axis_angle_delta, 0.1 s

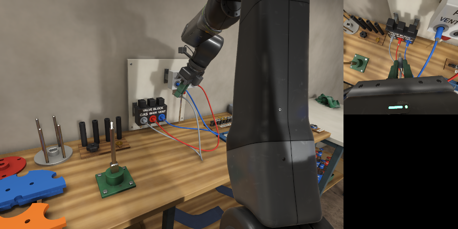R 634 -148 1139, 41 23 -88, 47 -88 0, 13. Camera -17 212 1360, 82 -42 -39, -43 -90 7

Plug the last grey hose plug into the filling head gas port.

position: 1.2 -4.1 3.3; rotation: -0.03 0.01 -1.00 8.3; gripper: 0.0
